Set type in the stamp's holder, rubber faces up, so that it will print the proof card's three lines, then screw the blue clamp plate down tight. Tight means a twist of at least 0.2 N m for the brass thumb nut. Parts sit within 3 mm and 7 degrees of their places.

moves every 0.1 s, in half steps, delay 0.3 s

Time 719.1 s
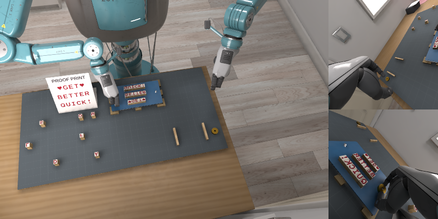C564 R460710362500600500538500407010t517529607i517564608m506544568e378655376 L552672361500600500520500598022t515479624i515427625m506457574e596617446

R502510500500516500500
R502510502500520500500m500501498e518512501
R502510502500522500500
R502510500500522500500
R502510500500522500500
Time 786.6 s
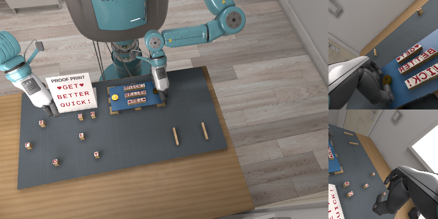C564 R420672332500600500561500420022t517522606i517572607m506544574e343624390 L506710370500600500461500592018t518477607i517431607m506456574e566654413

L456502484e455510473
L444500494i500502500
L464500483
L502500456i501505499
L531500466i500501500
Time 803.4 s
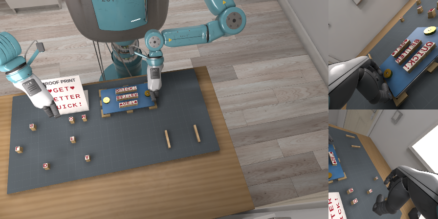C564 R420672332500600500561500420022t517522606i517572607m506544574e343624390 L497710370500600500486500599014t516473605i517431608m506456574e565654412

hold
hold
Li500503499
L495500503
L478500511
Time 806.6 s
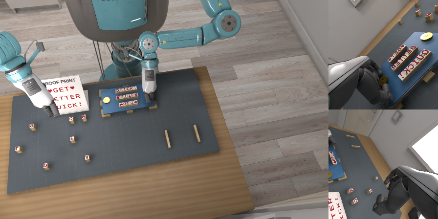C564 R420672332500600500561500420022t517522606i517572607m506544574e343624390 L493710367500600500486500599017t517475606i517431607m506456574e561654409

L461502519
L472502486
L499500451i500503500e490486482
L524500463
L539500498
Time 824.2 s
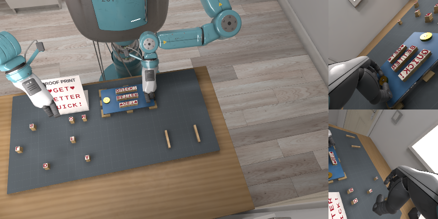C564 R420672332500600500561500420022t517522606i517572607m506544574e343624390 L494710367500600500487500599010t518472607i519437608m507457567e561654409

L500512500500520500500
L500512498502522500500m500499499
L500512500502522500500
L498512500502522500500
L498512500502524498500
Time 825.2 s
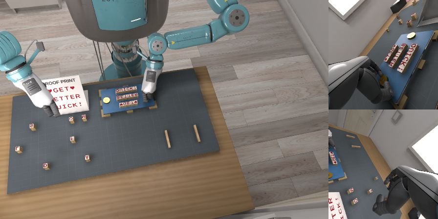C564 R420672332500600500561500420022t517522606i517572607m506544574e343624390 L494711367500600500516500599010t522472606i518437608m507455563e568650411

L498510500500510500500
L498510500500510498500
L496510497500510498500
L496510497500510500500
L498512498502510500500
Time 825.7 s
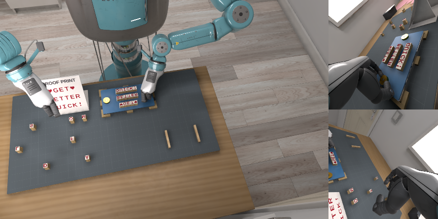C564 R420672332500600500561500420022t517522606i517572607m506544574e343624390 L494711367500600500529500596010t523471606i518437608m507455563e570647411

L498512500502510500500t494485493
L498510500500510500500
L498512500500510500500
L498512500500510498500t493485492
L498512500500510498500
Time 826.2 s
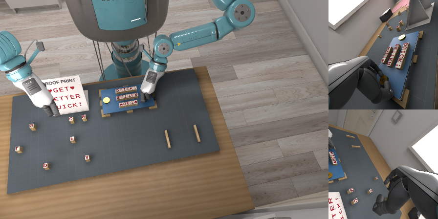C564 R420672332500600500561500420022t517522606i517572607m506544574e343624390 L494711367500600500535500594010t523472606i518437608m507455563e571645411

L500500498500498500500
hold
L500502498t492485492i504519489
hold
hold
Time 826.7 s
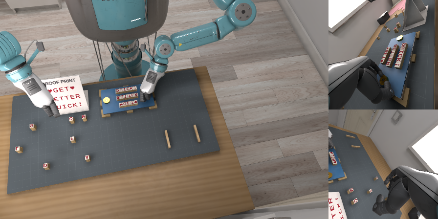C564 R420672332500600500561500420022t517522606i517572607m506544574e343624390 L493711367500600500538500592010t523471606i518437608m507455563e571645411

L500502498500502500500t497492497i502510495
Lt500500499i500501500
Lt500501500i500499500
Lt500502500i500498500
Lt499503500i499497500
Lt499503500i500497500
Lt497508501i499490500m500501504
Lt495508501i499489500m500502507
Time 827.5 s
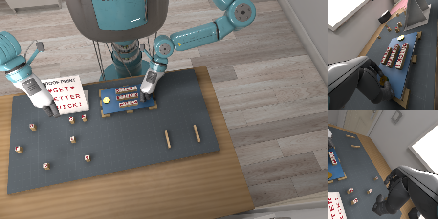C564 R420672332500600500561500420022t517522606i517572607m506544574e343624390 L493711367500600500537500593012t523473607i518436608m507455563e571645412

Lt494507501i499490500m500502507
Lt494504499m500500506
L500494500t497500499i500499500m500499505
L500478500t500496499i500504499m500499503
L500446500t502489498i501511497m500499499
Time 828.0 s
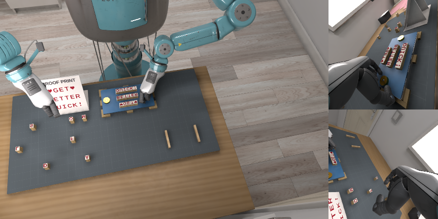C564 R420672332500600500561500420022t517522606i517572607m506544574e343624390 L493711367500600500538500593025t518481607i517425608m507457569e571645412

L500414500t502484496i502515495m500500497
L504388499t501502501i500500501m500500501e516434486
L514374498t500506502i499494503e523420491
L535382497500496500500e533422509
L561406495500494500500
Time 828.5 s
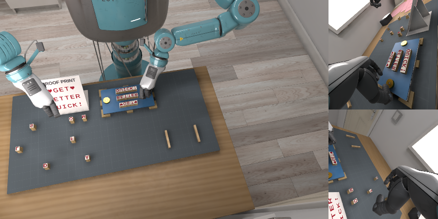C564 R420672332500600500561500420022t517522606i517572607m506544574e343624390 L494700367499600500538500593013t516473605i518434605m507456572e573640411

L584438492502494500500
L598468490502492500500
L603490489500492500500
L605500489500492498500
L605502489500490498500
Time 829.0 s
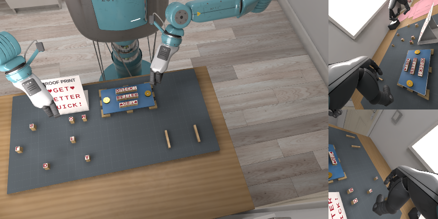C564 R420672332500600500561500420022t517522606i517572607m506544574e343624390 L506674366499600500535500594021t516479607i517428608m507456574e583623416

L605500487500490500500
L603500489500492500500e521486562
L598500490500492500500e516486555
L582500492500492500500
L559500494
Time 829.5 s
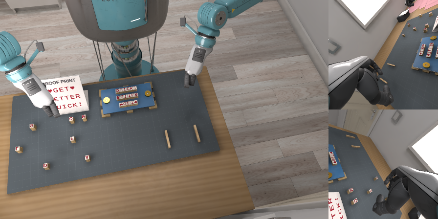C564 R420672332500600500561500420022t517522606i517572607m506544574e343624390 L533672363499600500527500596022t516479607i517428608m507456574e593620436

L533502497500498498500
L512500498
hold
hold
hold
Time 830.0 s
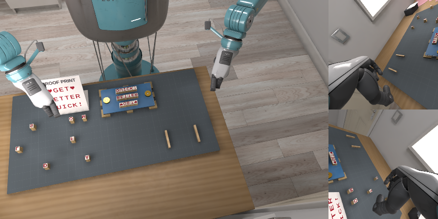C564 R420672332500600500561500420022t517522606i517572607m506544574e343624390 L551672361499600500522500597022t516479607i517428608m507456574e596618446

hold
hold
hold
hold
hold
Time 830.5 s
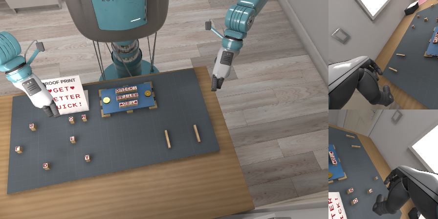C564 R420672332500600500561500420022t517522606i517572607m506544574e343624390 L552672361500600500522500598022t516479607i517428608m507456574e596618446

hold
hold
hold
hold
hold
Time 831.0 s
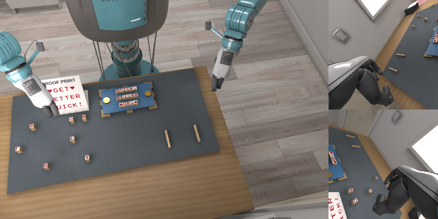C564 R420672332500600500561500420022t517522606i517572607m506544574e343624390 L552672361500600500522500598022t516479607i517428608m507456574e596618446

done
